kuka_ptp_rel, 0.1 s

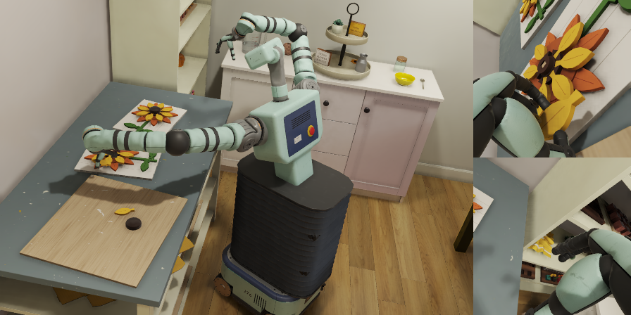R joints 146 68 -82 107 -118 108 -144, 516 -111 299, 0 0 -100, 100 0 0, 81, tips 13 -10 103, 18 89 104, 3 90 105. L joints 32 105 -30 58 -56 85 63, 489 629 51, 12 10 -99, -63 78 0, 17, tips 14 -20 91, 14 -61 91, 5 -37 57. Torso joints 101. Base. Camera -817 1557 1173, 48 -67 -56, -77 -63 10

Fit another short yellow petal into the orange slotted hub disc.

L: PTP_REL {A1 2.60, A2 -1.09, A3 -0.26, A4 -0.30, A5 -3.81, A6 3.36, A7 -3.30}
L: GRIP(13.1)
